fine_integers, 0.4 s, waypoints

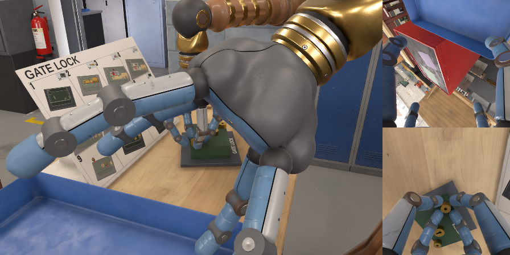R 592 -4 916, 0 0 -100, 40 -92 0, 27, tips 0 -23 178, 23 0 179, 0 24 179, -23 0 179. L 586 482 1090, 69 32 -64, -49 -45 -75, 195, tips 0 110 179, 110 0 179, 0 -110 179, -110 0 179. Base. Camera 517 700 1274, 10 -90 -42, -99 -10 -2
59166,-394,91598,30738,6442,-80,2699,0,-2301,17841,2311,-45,17890,-5,2357,17868,-2346,29,17884,58605,48210,108979,-21188,10625,-6840,19540,0,10974,17884,10984,-1,17878,0,-10978,17881,-10983,2,17879,0,0,0

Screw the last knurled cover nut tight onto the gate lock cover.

59152,-383,91496,30660,6877,-96,1340,0,-1608,17561,1228,7,17415,-20,1401,17406,-1305,3,17431,58606,48203,108979,-21188,10624,-6840,19540,0,10979,17881,10987,-1,17877,0,-10987,17877,-10987,2,17877,15,8,-1
